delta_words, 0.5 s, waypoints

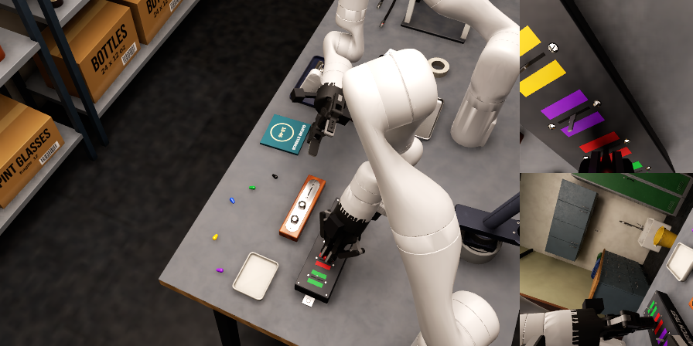R 115 965 750, -25 3 -97, -33 94 11, 85. L 129 1075 529, -31 92 -23, 55 -3 -84, 9. Camera 1143, -2 82 57, 100 2 0

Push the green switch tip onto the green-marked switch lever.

R right 15 up 10 away 12 tipnear 2 ccw 3 L up 13 away 1 tipaway 0 open 14
